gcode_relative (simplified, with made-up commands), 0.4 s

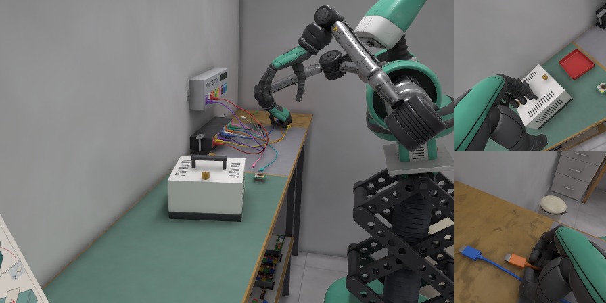R 502 -545 -1, 11 -45 -89, -99 -13 -6, 3, tips 18 33 105, 18 60 107, 6 43 74, -10 40 65, -21 39 59. L 373 332 307, 0 0 -100, -100 0 0, 61, tips 15 -9 125, 21 -85 126, 4 -85 125, -12 -86 122, -27 -87 110. Base. Camera 210 1541 538, 24 -92 -30, -97 -26 1

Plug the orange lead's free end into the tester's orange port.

T1 G91 G1 X0.3 Y-0.1 Z-1.8 A0.0 B0.0 C0.0 S4.4
T1 M100 (thumb) -0.7 0.4 1.1
T1 M100 (index) -0.7 1.2 1.1
T2 G91 G1 X0.0 Y0.0 Z0.0 A0.0 B0.0 C0.0 S60.7
